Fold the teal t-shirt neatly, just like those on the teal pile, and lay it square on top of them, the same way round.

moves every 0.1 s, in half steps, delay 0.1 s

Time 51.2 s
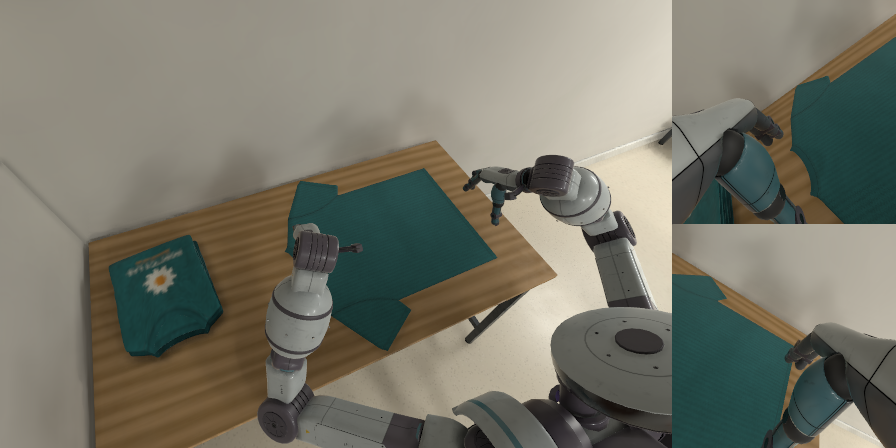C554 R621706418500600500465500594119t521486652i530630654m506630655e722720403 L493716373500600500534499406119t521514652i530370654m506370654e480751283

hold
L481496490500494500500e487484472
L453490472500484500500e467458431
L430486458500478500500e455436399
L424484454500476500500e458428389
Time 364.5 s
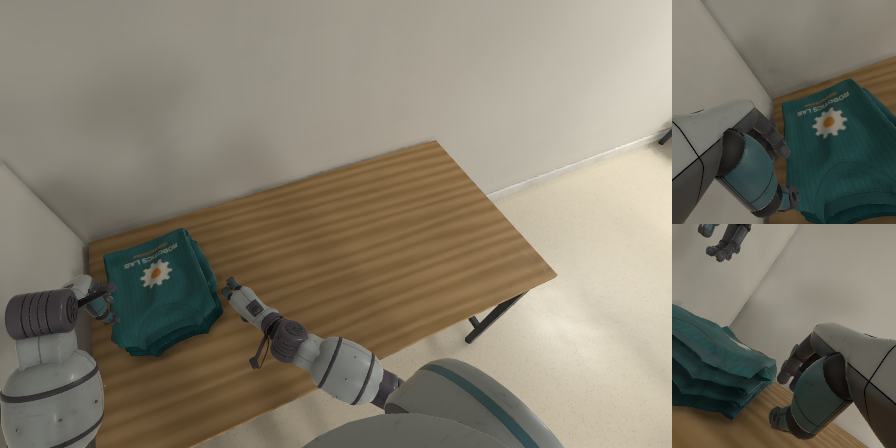C554 R434754359449570549450429549034t521531653i530585655m506585654e582746278 L371714332510599499566493425042t521473653i530411654m506411654e395722219

R528498518501486502500 L563514525503504503500
R530498519500488500500 L566518525502504506500
R530498519500488500500 L565518526502502506500
R523500515500490500500 L565522526501502504500
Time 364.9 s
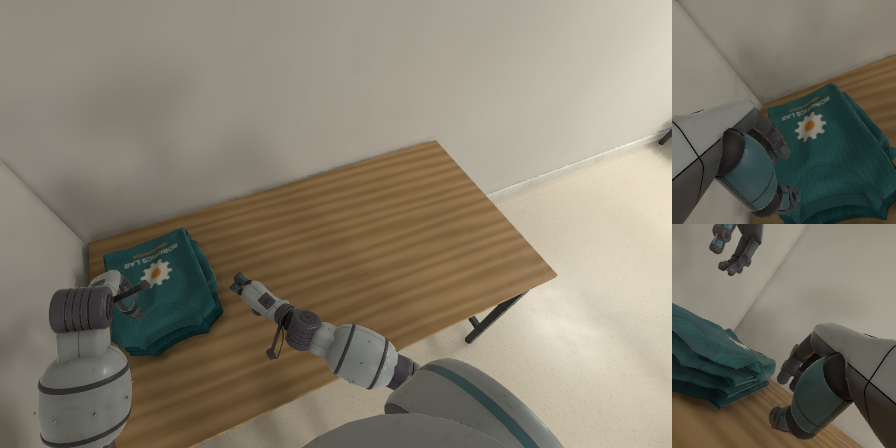C554 R440753362444570545446428544034t521531653i530585655m506585654e592741287 L384717337507600501564496423042t521473653i530411654m506411654e401725222

R516500510500492500500 L563526525503504503500
R508500503 L561530522504504505500
L558532522502502506500
R500500500 L558536522501502504500e524514503
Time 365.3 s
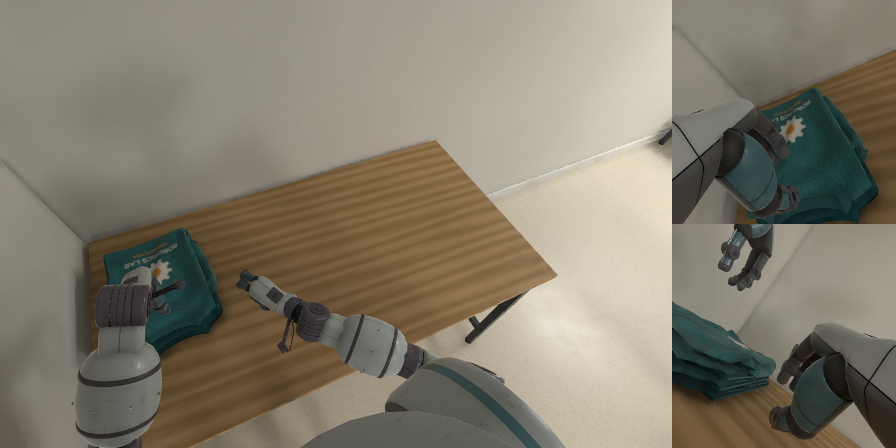C554 R444753365442570542444428541034t521531653i530585655m506585654e598737293 L396722342504600502563500422042t521473653i530411654m506411654e407729223

L555542521501504504500
L548548519503504503500
L544552518504504505500
L539554514504502505500
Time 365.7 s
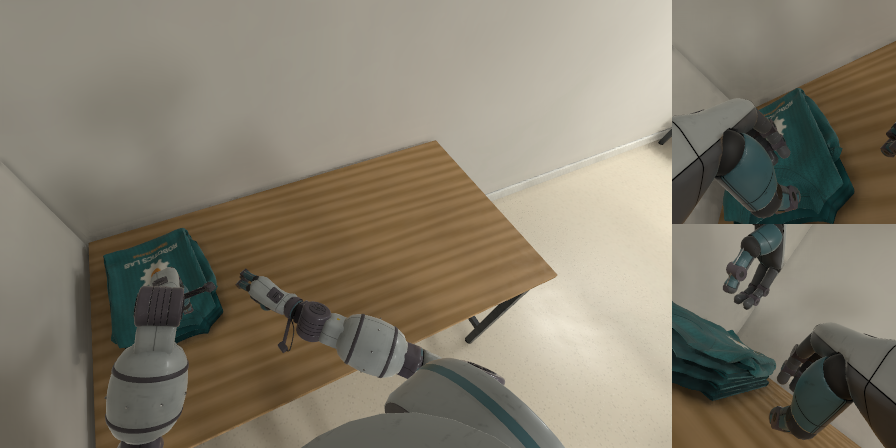C554 R444753365442570542444428541034t521531653i530585655m506585654e598737293 L408730346500600503561502421042t521473653i530411654m506411654e412732224

L533558511502502506500
L523552509
L515546505503502503500
L510534502
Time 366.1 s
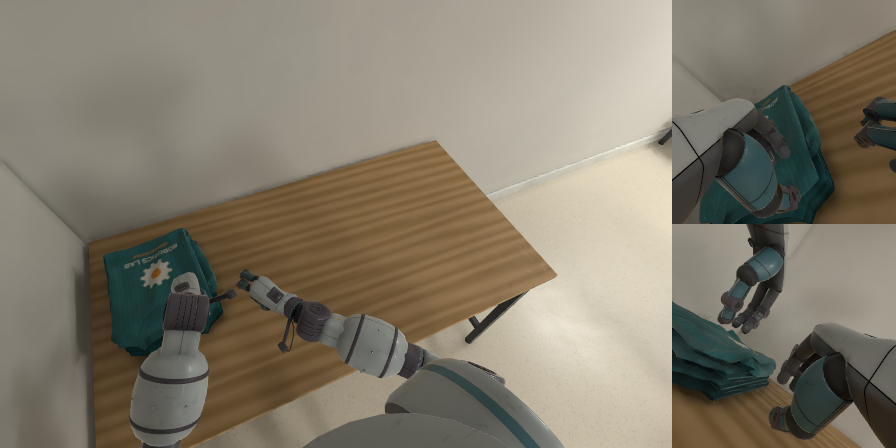C554 R444753364442570542444428541034t521531653i530585655m506585654e598737293 L414741349497600505560506420042t521473653i530411654m506411654e418736221

L506524500501502502500
L503512500
hold
hold
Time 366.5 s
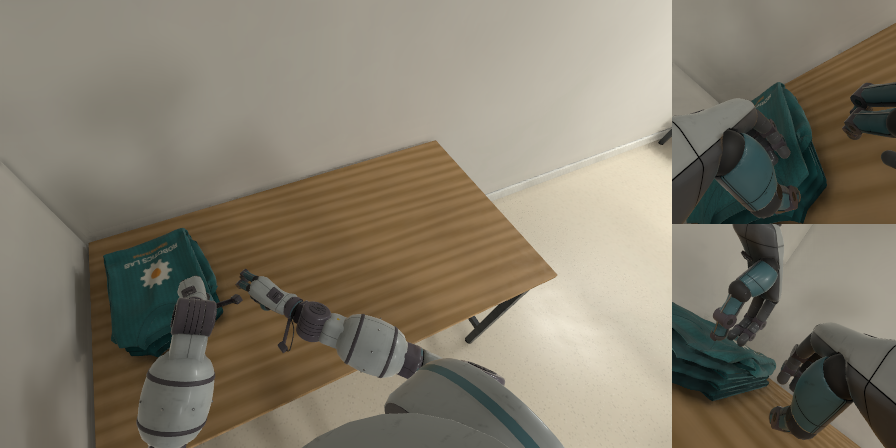C554 R444753365442569542444428541034t521531653i530585655m506585654e598737293 L416747349496600506559507419042t521473653i530411654m506411654e419737219

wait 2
L500504500
L500506500
L502510499
L500510497
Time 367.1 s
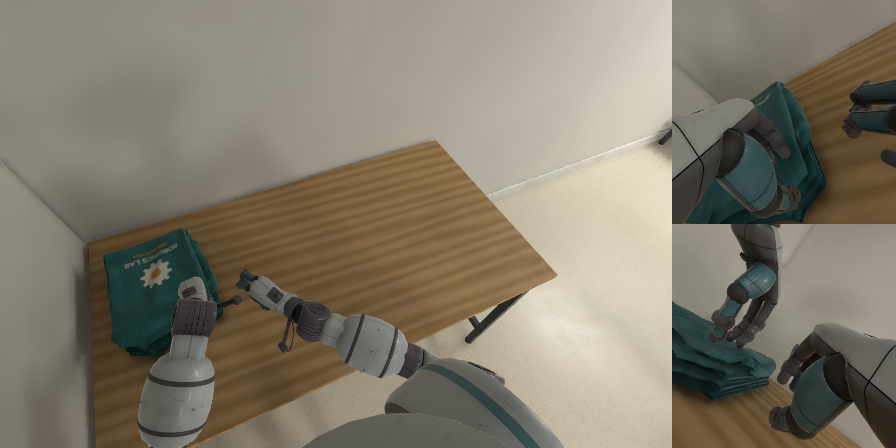C554 R444753365442570542444428541034t521531653i530585655m506585654e598737293 L416748349496600506559507419042t521473653i530411654m506411654e419737218

L500512497
L499512498
L500512500
L500512500
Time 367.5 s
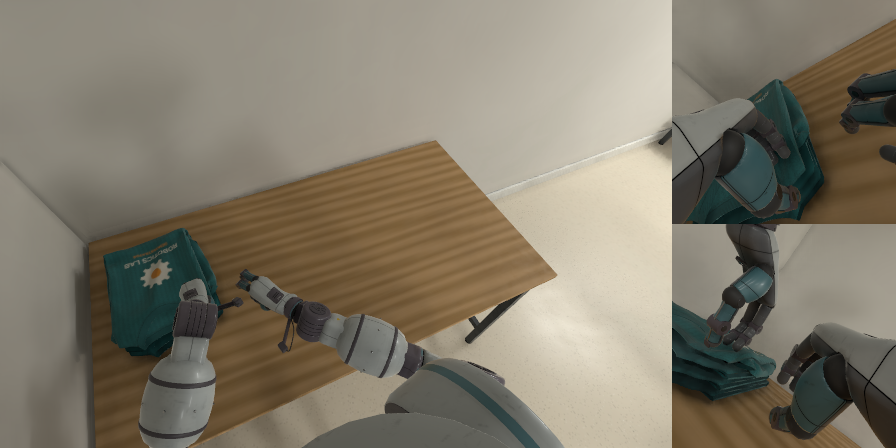C554 R444753365442570542444428541034t521531653i530585655m506585654e598737293 L416750349496600506559507419042t521473653i530411654m506411654e420738217

L500512500
L500512500
L500512500
L500512500
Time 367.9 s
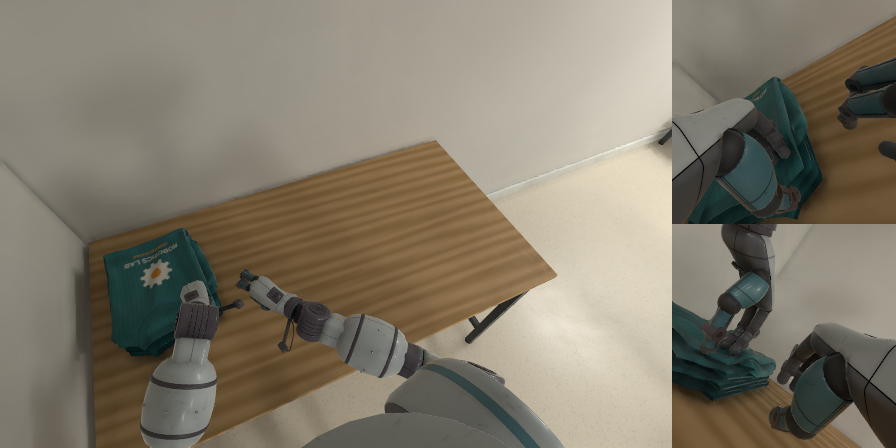C554 R444753365442570542444428541034t521531653i530585655m506585654e598737293 L416752349496600506559507419042t521473653i530411654m506411654e420738216

L500512500
L500512500
L502512499
L502510499
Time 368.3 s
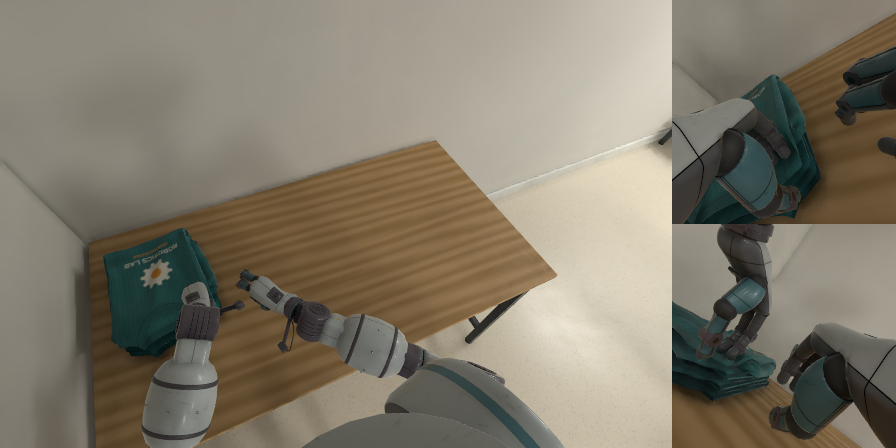C554 R444753365442570542444428541034t521531653i530585655m506585654e598737293 L416755349496600506559507419042t521473653i530411654m506411654e421739216

L500500500
hold
hold
hold
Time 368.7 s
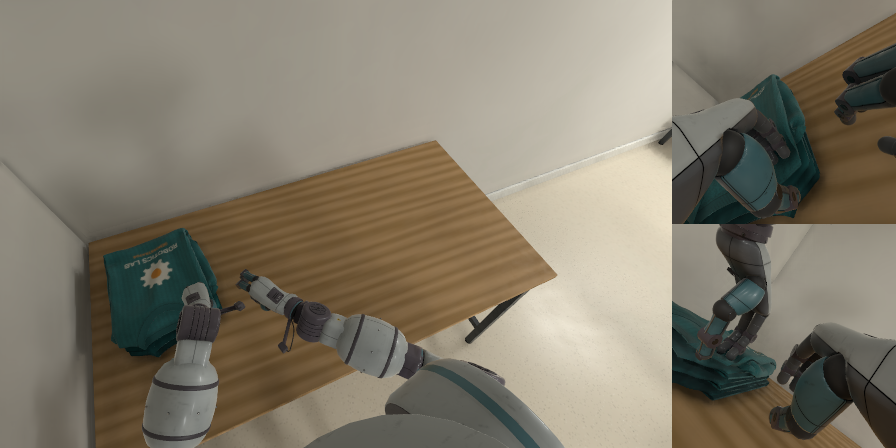C554 R444753364442570542444428541034t521531653i530585655m506585654e598737293 L416755349496600506559508419042t521473653i530411654m506411654e421739215

hold
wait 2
Lt500496500i500503500m500503500
L497500503t500495500i500504500m500504500
L495500504i500504500m500504500
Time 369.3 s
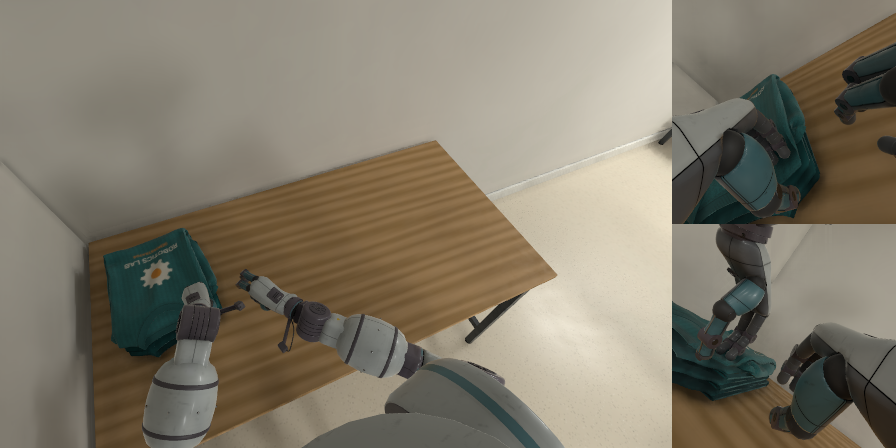C554 R444753365442570542444428541034t521531653i530585655m506585654e598737293 L416755349496600506559507419039t521472653i530412654m506412654e421739215

L497500505t500496500i500505500m500504500
L497502505t500496500i500504500m500504500
L497500505t500496500i500505500m500504500
L497500505t500496500i500505500m500504500
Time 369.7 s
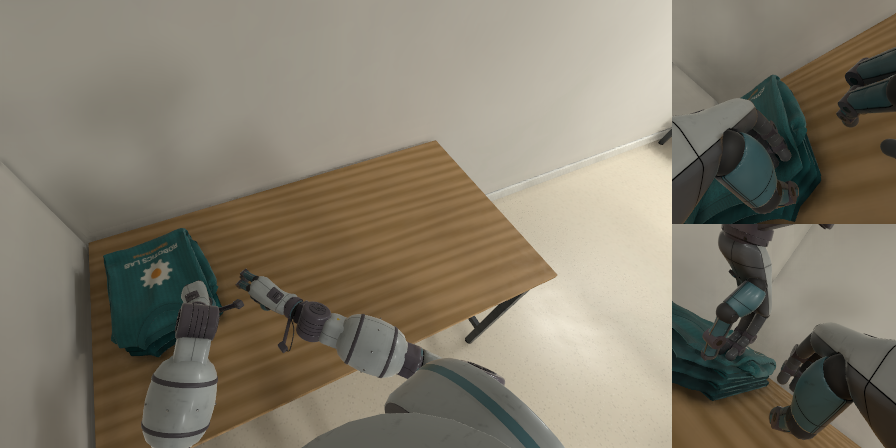C554 R444753365442570542444428541034t521531653i530585655m506585654e598737293 L415755350496600506559507419030t522467653i530416655m506417654e421739216

L497500505t500496500i500505500m500504500
L495502504t500496500i500505500m500504500
L495502504t500496500i500505500m500504500
L497500505t500496500i500505500m500504500
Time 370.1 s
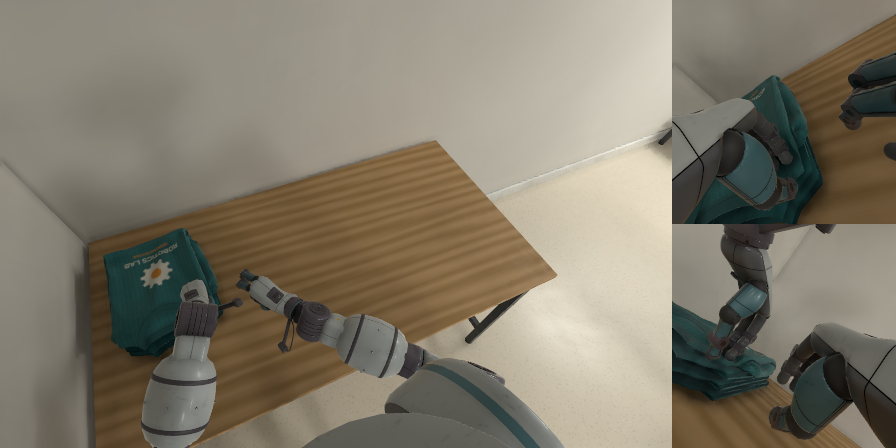C554 R444753365442570542444428541034t521531653i530585655m506585654e598737293 L414755351496600506559507419019t522462653i530422655m506422654e421738217

L497500505t500496500i500506500m500504500
L497500505t500496500i500506500m500504500
L497500505t499496500i500506500m500504500
L497502505t499495500i500507499m500504500
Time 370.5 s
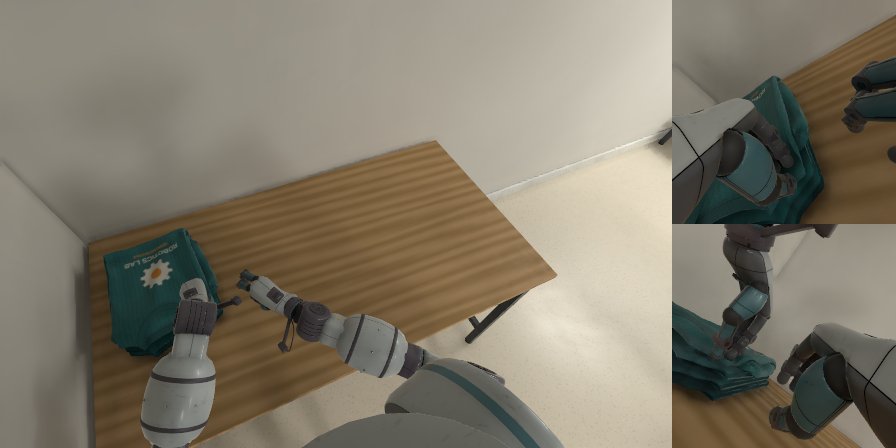C554 R444753365442570542444428541034t521531653i530585655m506585654e598737293 L413754352496600506559507419009t522457653i530428655m506427654e421738218

L497502505t500495500i500507499m500504500
L495504504t500495500i500507500m500504501
Lt500495500m500504500
Lt500495500i500505499m500505500
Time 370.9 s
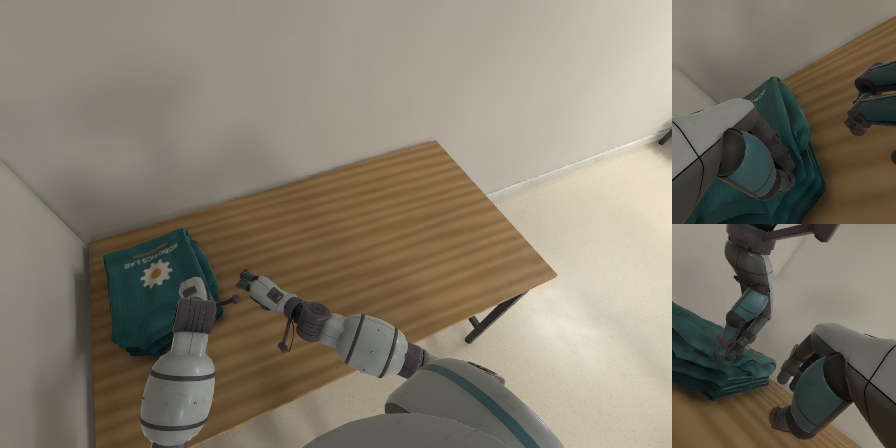C554 R444753365442570542444428541034t521531653i530585655m506585654e598737293 L413755353496600506559507419000t521452654i530435655m506432655e420738219

L500504500t500494500m500506500
Lt500493499
Lt501494498i500503499m500500499
Lt502481493i500511496m500504497
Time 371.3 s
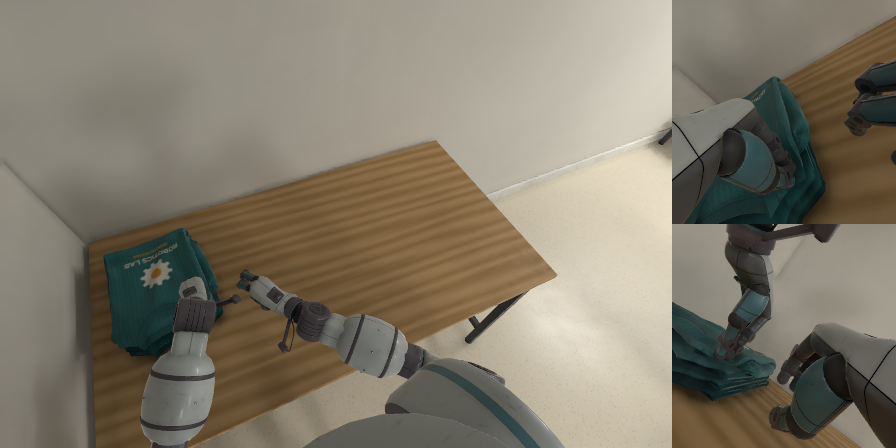C554 R444753365442570542444428541034t521531653i530585655m506585654e598737293 L413755353496600506559507419000t521451655i530438655m506438655e420738219

Lt504469487i499519492m500508495
L500504500t505462483i498523489m501510495
hold
hold
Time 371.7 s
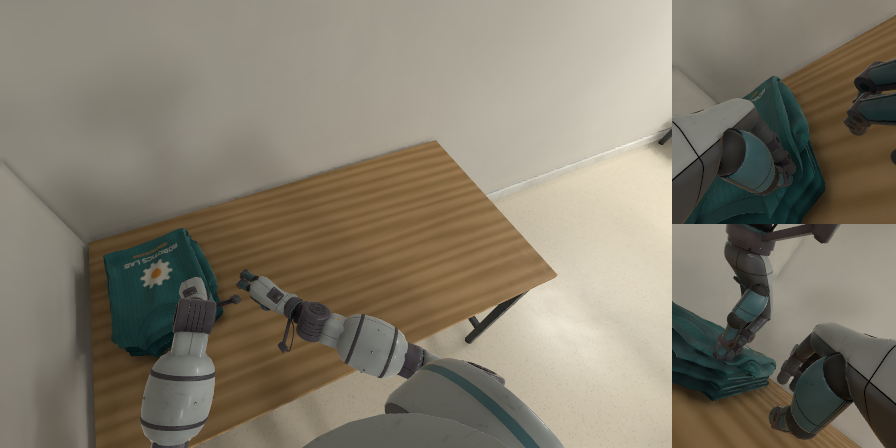C554 R444753364442570542444428541034t521531653i530585655m506585654e598737293 L413755353496600506559507419000t519448653i530439654m506440653e420738219

L500500500
L500496500501500502500t505473488i498516492m499503497
L500492500503498503500t503497496i500497499m499491500
L499488498t502516500i501478501m499474504
L499484498504498502500t502524501i499478501m500480502
